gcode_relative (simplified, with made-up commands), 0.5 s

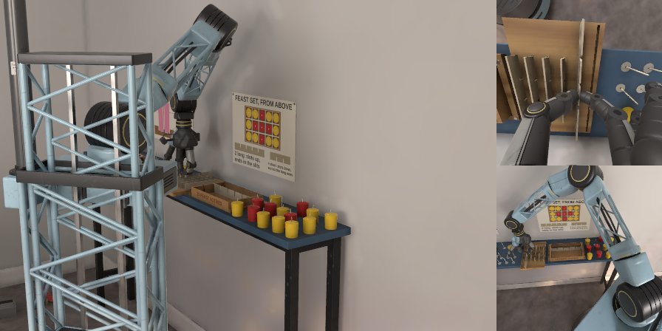R 775 88 44, 0 -1 -100, 65 76 -1, 0, tips 0 -12 175, 30 117 164, 0 8 178, -30 113 167. Camera -1497 -778 609, 94 26 -22, 26 -97 0

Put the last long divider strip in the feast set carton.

G91 G1 X-14.0 Y-15.3 Z57.4 A0.5 B0.0 C6.5 S0.0
M100 (index) 0.0 -9.4 6.2
M100 (ring) 0.0 -8.9 6.1
